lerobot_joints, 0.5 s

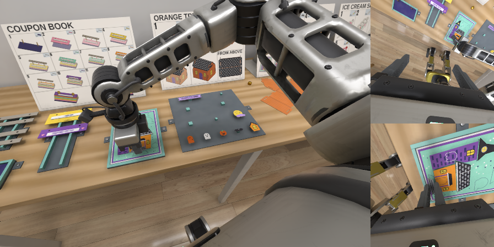R joints 103 16 -113 104 -82 69 7, 383 -19 38, 0 0 -100, 97 -22 0, 12. L joints 163 24 -131 75 150 -109 37, 362 178 454, 0 0 -100, 0 -100 0, 110. Torso joints 359. Base. Head -27 48. Camera 110 -36 406, 59 -30 -75, -46 -89 0
{"right_j1.pos": 103.1, "right_j2.pos": 15.9, "right_j3.pos": -112.5, "right_j4.pos": 104.0, "right_j5.pos": -81.8, "right_j6.pos": 68.9, "right_j7.pos": 7.1, "right_grip.pos": 11, "left_j1.pos": 163.2, "left_j2.pos": 24.0, "left_j3.pos": -130.6, "left_j4.pos": 75.0, "left_j5.pos": 150.0, "left_j6.pos": -109.2, "left_j7.pos": 36.8, "left_grip.pos": 100, "t1.pos": 359.1, "forward.pos": 0.0, "left.pos": 0.0, "turn_left.pos": 0.0, "pan.pos": -27.2, "tilt.pos": 48.2}

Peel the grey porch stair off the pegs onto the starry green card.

{"right_j1.pos": 101.1, "right_j2.pos": 15.3, "right_j3.pos": -113.9, "right_j4.pos": 103.2, "right_j5.pos": -83.8, "right_j6.pos": 67.3, "right_j7.pos": 7.8, "right_grip.pos": 0, "left_j1.pos": 163.2, "left_j2.pos": 24.0, "left_j3.pos": -130.6, "left_j4.pos": 75.0, "left_j5.pos": 150.0, "left_j6.pos": -109.2, "left_j7.pos": 36.8, "left_grip.pos": 100, "t1.pos": 359.1, "forward.pos": -0.2, "left.pos": 0.0, "turn_left.pos": 0.0, "pan.pos": -27.1, "tilt.pos": 48.2}
